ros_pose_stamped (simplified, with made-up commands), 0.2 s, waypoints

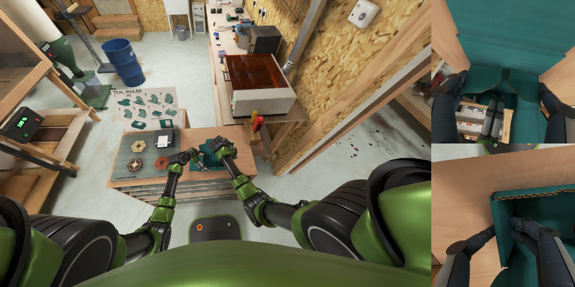R 494 -120 908, 7 1 -100, 1 100 1, 16, tips 0 -15 143, 12 18 145, -12 17 145. L 498 18 908, -3 -65 -76, 100 4 -7, 113, tips 0 65 146, 12 -64 148, -12 -66 147. Base. Camera 99 -5 1761, 52 -5 -85, -9 -100 0
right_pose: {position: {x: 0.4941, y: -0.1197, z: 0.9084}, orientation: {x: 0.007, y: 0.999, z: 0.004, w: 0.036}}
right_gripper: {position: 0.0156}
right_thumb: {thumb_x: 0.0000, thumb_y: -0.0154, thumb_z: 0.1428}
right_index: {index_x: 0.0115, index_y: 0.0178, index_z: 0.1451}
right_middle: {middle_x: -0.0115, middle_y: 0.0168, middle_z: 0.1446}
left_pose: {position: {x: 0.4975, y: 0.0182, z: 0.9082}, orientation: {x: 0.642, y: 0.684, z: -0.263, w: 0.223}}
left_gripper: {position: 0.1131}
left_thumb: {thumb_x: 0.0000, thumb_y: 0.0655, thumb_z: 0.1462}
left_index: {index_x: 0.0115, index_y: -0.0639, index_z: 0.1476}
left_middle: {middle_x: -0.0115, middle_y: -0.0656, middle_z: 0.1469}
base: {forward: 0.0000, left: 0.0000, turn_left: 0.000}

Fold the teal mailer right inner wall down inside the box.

right_pose: {position: {x: 0.4939, y: -0.1211, z: 0.9019}, orientation: {x: 0.007, y: 0.999, z: 0.001, w: 0.033}}
right_gripper: {position: 0.0006}
right_thumb: {thumb_x: 0.0000, thumb_y: 0.0026, thumb_z: 0.1349}
right_index: {index_x: 0.0115, index_y: 0.0019, index_z: 0.1393}
right_middle: {middle_x: -0.0115, middle_y: 0.0009, middle_z: 0.1396}
left_pose: {position: {x: 0.4975, y: 0.0177, z: 0.9094}, orientation: {x: 0.642, y: 0.685, z: -0.263, w: 0.222}}
left_gripper: {position: 0.0981}
left_thumb: {thumb_x: 0.0000, thumb_y: 0.0519, thumb_z: 0.1491}
left_index: {index_x: 0.0115, index_y: -0.0530, index_z: 0.1496}
left_middle: {middle_x: -0.0115, middle_y: -0.0536, middle_z: 0.1491}
